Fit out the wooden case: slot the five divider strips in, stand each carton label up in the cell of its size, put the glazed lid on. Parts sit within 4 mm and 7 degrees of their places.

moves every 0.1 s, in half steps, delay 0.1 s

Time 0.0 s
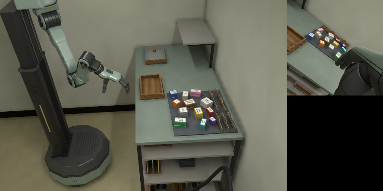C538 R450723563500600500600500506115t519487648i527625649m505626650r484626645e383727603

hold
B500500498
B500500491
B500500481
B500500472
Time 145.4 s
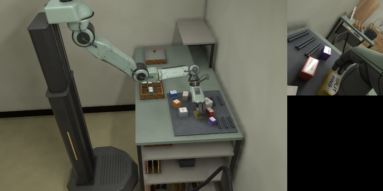C538 R579778574500600499512500401071t520510649i531600650m508600650r486548579e486712590

Rt500504500i500495500m500495500
Rt500504500i500495500m500495500
Rt500504500i500495500m500495500
Rt499504500i500495500m500495500
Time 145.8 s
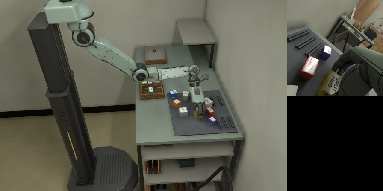C538 R578778574500600500512500401059t520515649i531593650m508593650r486548579e486712590

Rt499500500i500499500m500499500
Rt500504500i500499500m500499500
Rt501508499i499498499m500497499r500500496
R500496500
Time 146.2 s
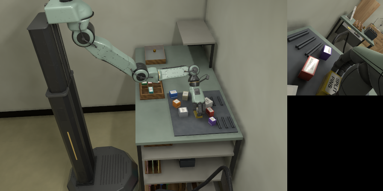C538 R578778574500600500512500401058t519516649i531592650m508593650r486548578e486712590

R501474498t501509499i500495500m500495499
R500450500i500495500r500500497
R497430501500498500500r500500497
R492424505502492501500r500501497
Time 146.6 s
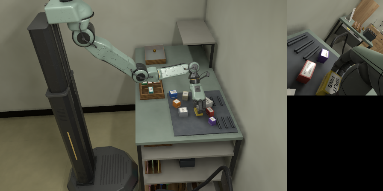C538 R578771574500600500512500401057t520516649i531592650m508592650r486548574e485713590

R479444516502480501500r500501497
R464472523500466500500
R455486528500458500500r500501497
R448494536500450500500
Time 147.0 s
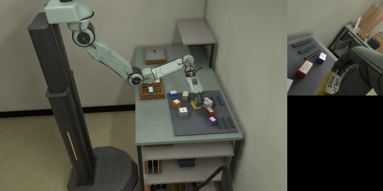C538 R572760579501600501535500406057t520516649i531592650m508592650r486550570e474722590

R443500538499444502500
R440502539499440502500r500501498
R439500541500440500500
R439502541500440500500
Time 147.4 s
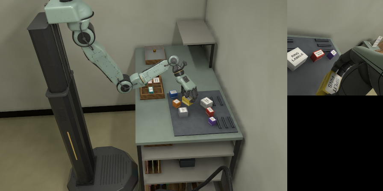C538 R560760587500600500569500427057t520516649i531592650m508592650r486551568e460731588

R440502539502440501500
R440502539502440501500
R440500539502440501500
R439502541502440501500
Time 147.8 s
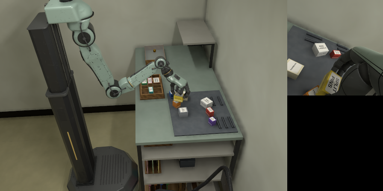C538 R545760597500600500596499471057t520516649i531592650m508592650r486551567e439738584

R439502541502440501500
R439502541501440503500
R440502539501440503500
R440502539502438501500
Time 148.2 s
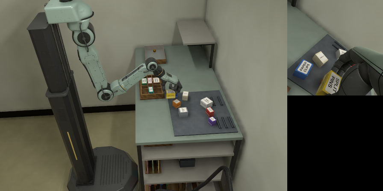C538 R533760605500600499599500512057t520516649i531592650m508592650r486551567e429740581

R439502541502438501500
R439502541501440503500
R441502542501440503500
R441502542503440503500
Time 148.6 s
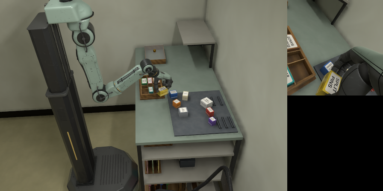C538 R519760616501600499580499560057t520516649i531592650m508592650r486551567e421741579

R439502541500440504500
R440502539500440504500
R441502542501438503500
R441502542501438503500
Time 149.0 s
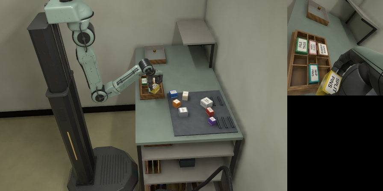C538 R507760624501600499549500587057t520516649i531592650m508592650r486551567e420741579

R442502540500440504500
R445504537500444504500
R451508533501452503500
R467520524501468503500
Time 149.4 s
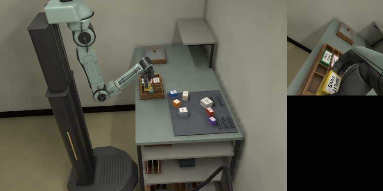C538 R493761633501600500503500600057t520516649i531592650m508592650r486551567e423741580

R482528513500482504500
R492520505
hold
R502500501500500500500
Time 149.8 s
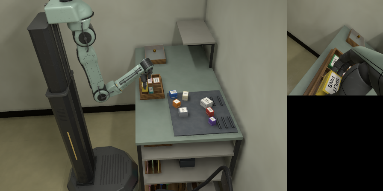C538 R490765635500600500495500600057t520516649i531592650m508592650r486551567e422741580

hold
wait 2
R499498497502498501500
R499498497504498501500
R501504498
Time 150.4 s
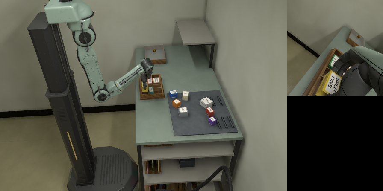C538 R491765635500600501494499600057t520516649i531592650m508592650r486551567e422741580

R500512500
R500518500
R500522500
R498528499
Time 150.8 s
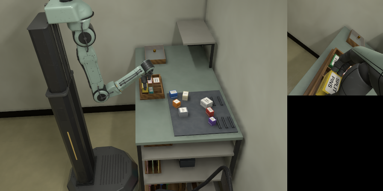C538 R491767635499600501494499600057t520516649i531592650m508592650r486551567e422741580

R498534499
R500532500
R500526500
R500514500
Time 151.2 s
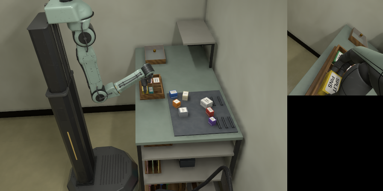C538 R491774635499600501494499600057t520516649i531592650m508592650r486551567e419741579

hold
hold
hold
R500502500t500504500i500498500m500498500
Rt500501500i500499500m500499500
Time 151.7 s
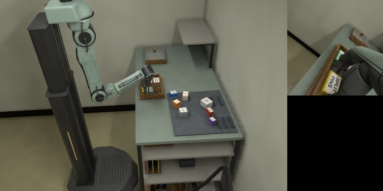C538 R491776635499600501494499600057t520516649i531592650m508592650r486551567e419741579

R500502500t500499500i500501500m500501500
Ri500501500
Rt500499500i500502500m500501500
R500496500t500499500m500501500
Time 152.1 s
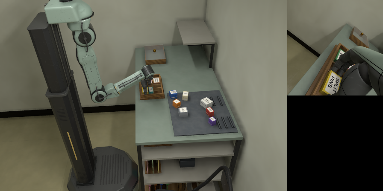C538 R491777635499600501494499600060t520515649i531593650m508593650r486551567e419741579

R500478500t500495500i500505500m500505500r500500501
R503460499500502500500t500493500i500509500m500510500r500498506
R524460492500518500500t500491500i500511500m500512500r501497508
R551470483500536500500t500495500r501498508
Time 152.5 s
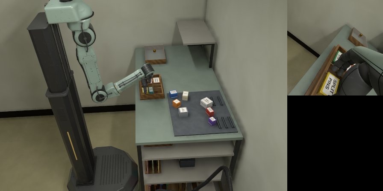C538 R491771635499600501496499600072t520509649i531600650m508601650r486550571e421741580

R571482478500548500500t500498500r500500506
R578494474500556500500r500500504
R581500473498558499500
R581500473498558499500
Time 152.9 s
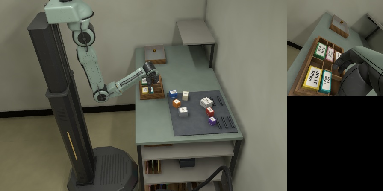C538 R507768629499600502534499594082t520506649i531606650m508607650r487548578e424741580

R580498475498558499500r500500501
R580500475499560497500
R583500474499560497500
R583498474499558497500
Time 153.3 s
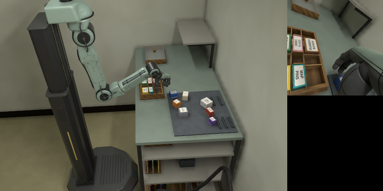C538 R525768623499600501572500570081t520506649i531606650m508607650r487548580e429740581

R583498474499558497500
R580500475499558497500
R582500475498558499500
R582500475498560499500
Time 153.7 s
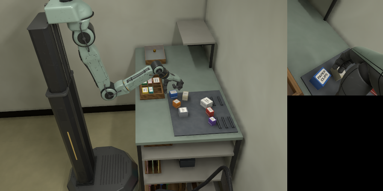C538 R541767618500600501593500537082t520506649i531606650m508607650r487548580e436739583

R583498474499560497500
R580500475499558497500
R580500475498558499500
R582498475498558499500
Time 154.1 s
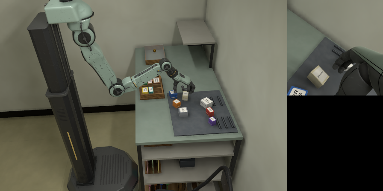C538 R561767611500600502599500488081t520506649i531606650m508607650r487548580e453734588

R583498474498558499500
R580500475498558499500
R571498478496552499500
R563498481496546499500
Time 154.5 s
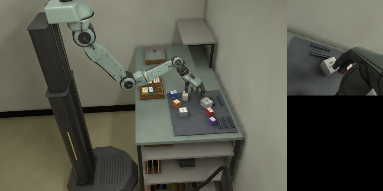C538 R577767606500600501587501451081t520506649i531606650m508607650r487548580e467726593

R557500485498540499500
R548502486500534500500
R542504486500530500500
R538506489498528499500
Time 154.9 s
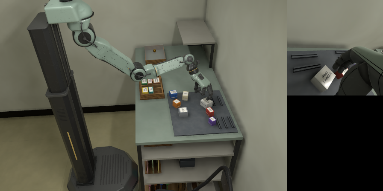C538 R590767601500600501565501424081t520506649i531606650m508607650r487548580e486710598

R529518492498520499500
R517528494501512498500
R508522497501506498500
R503506499498502499500
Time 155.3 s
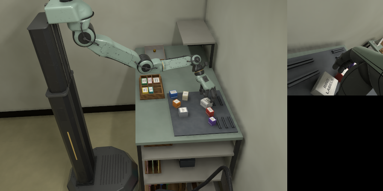C538 R596771599500600501555501416081t520506649i531606650m508607650r487548580e493702599

hold
R500500500500500500500
hold
R500500500
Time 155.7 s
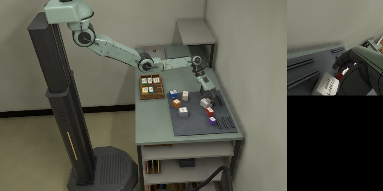C538 R596772599500600500554500416081t520506649i531606650m508607650r487548580e494700600

Rt500501500m500499500
R500512500t500505500i500496500m500495500
R500526500
R500528500t500505500m500495500
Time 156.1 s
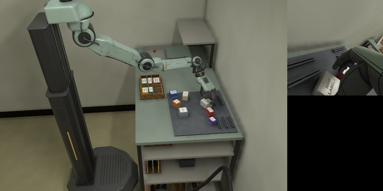C538 R596774599500600500554500416077t520508649i531604650m508604650r487548580e495700600

R500526500t500504500i500496500m500495500
R501516498t500504500i500496500m500495500
Rt500504500i500496500m500495500
R500498500t500504500i500496500m500494500
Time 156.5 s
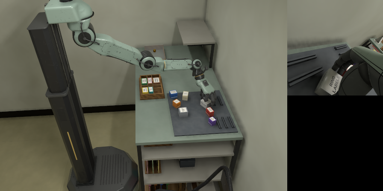C538 R596779599500600500554500416065t520514649i531599650m508597650r487548580e496697600

Rt500504500i500495500m500494500
Rt500504500i500495500m500494500
Rt499499500i500495500m500499499
Ri500495500
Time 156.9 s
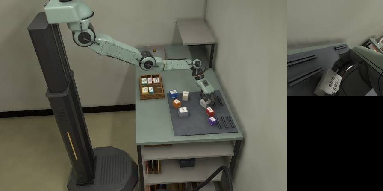C538 R596779599500600500554500416059t520515649i531593650m508593651r487548580e496697600

Rt500501500i500499500m500498499
Rt501507499i500499499m500496499r500500499
R500498500t501511499i499498499m500494499r500500496
R500478500t501509499m500495499
